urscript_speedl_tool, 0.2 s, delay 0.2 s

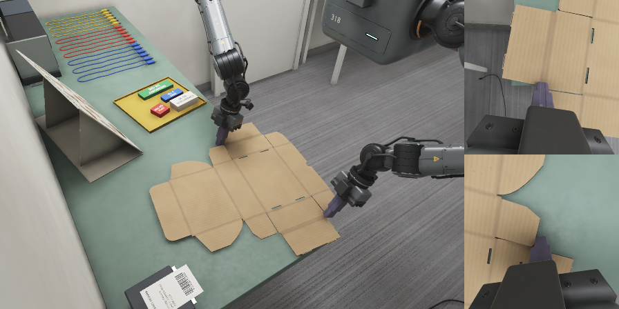R -16 784 860, -23 96 -16, -75 -7 65, 0. L 304 786 569, -44 87 -21, -41 2 91, 0. Base. Camera 1622, 2 70 71, 100 -3 0

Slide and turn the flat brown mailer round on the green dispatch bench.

speedl(in_tool([0.023, 0.036, 0.008, 0.07, 0.15, 0.16]), a=5) # right
rq_move(255) # right
speedl(in_tool([-0.047, 0.061, -0.018, 0.04, -0.02, -0.09]), a=5) # left
rq_move(254) # left
set_base([0.000, 0.000, 0.00])
